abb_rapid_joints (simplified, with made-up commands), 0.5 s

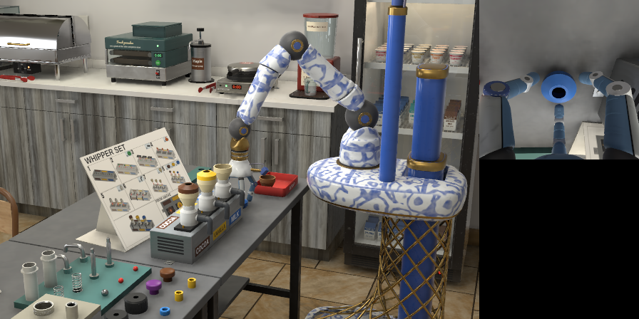R joints -23 39 11 113 -13 29 -16, 421 226 23, 1 1 -100, 51 86 1, 71, tips 0 -43 146, 38 22 146, -38 22 146. Torso joints 539. Base. Camera -369 2273 818, 34 -89 -28, -93 -36 0
MoveAbsJ [-23.3,38.7,10.6,113.3,-13.3,28.6,-16.1], v10, fine, tool0;
g_MoveTo 71.1;
Set_thumb [0.0,-43.2,146.0];
Set_index [37.6,22.0,146.4];
Set_middle [-37.8,22.0,146.4];
Set_torso [538.8];
Set_base [0.0,0.0,0.0];

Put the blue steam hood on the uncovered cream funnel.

MoveAbsJ [-23.3,38.7,10.5,113.3,-13.3,28.5,-16.1], v10, fine, tool0;
g_MoveTo 48.0;
Set_thumb [0.0,-34.2,145.1];
Set_index [25.9,14.6,144.4];
Set_middle [-26.1,14.6,144.4];
